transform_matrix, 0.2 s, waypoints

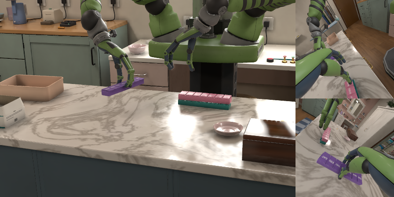R 752 -147 87, 11 7 -99, 38 92 11, 39, tips 21 35 146, 24 88 146, 6 90 143. L 640 80 131, 0 0 -100, 0 100 0, 63, tips 19 -26 147, 23 -104 144, 6 -104 144. Camera 2174 508 540, -89 -34 -31, -35 94 -3
right matrix: -0.917 0.383 0.114 0.752 0.391 0.918 0.066 -0.147 -0.079 0.106 -0.991 0.087; gripper: 0.039; thumb: 0.021 0.035 0.146; index: 0.024 0.088 0.146; middle: 0.006 0.090 0.143
left matrix: -1.000 0.000 0.001 0.640 0.000 1.000 -0.002 0.080 -0.001 -0.002 -1.000 0.131; gripper: 0.063; thumb: 0.019 -0.026 0.147; index: 0.023 -0.104 0.144; middle: 0.006 -0.104 0.144

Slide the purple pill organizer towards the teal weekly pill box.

right matrix: -0.985 0.150 0.086 0.680 0.158 0.983 0.096 -0.143 -0.070 0.108 -0.992 0.068; gripper: 0.025; thumb: 0.020 0.041 0.145; index: 0.024 0.083 0.146; middle: 0.006 0.086 0.143
left matrix: -1.000 0.000 0.002 0.640 0.000 1.000 -0.001 0.080 -0.002 -0.001 -1.000 0.131; middle: 0.006 -0.105 0.144
